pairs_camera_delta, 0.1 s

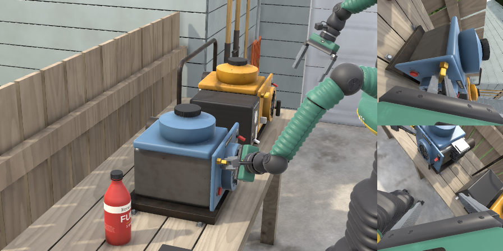R 466 -208 2101, -45 86 24, -68 -50 53, 110. L 123 129 1797, -50 8 86, 19 -96 20, 12. Base. Camera 1746, 2 -94 -35

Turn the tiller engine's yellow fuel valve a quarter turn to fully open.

R: position x=+1 y=+0 z=+0 | L: position x=-1 y=+3 z=-3 rotation rx=-10.2 ry=-1.3 rz=+2.9 grip=-12 | base forward=+0 left=+0 turn_left=+0.0
